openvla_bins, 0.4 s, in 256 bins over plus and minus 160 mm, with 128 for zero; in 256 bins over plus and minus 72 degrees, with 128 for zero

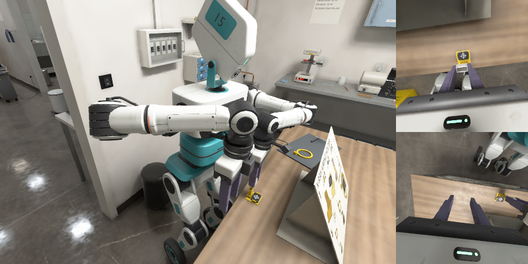R 86 191 557, -4 86 50, 57 -39 72, 52. L 224 192 785, -1 86 51, -57 41 -71, 33. Base. Camera 640, 3 -86 -50

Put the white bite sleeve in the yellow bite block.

128 128 128 128 128 128 103 125 133 126 128 128 128 0 128 128 128
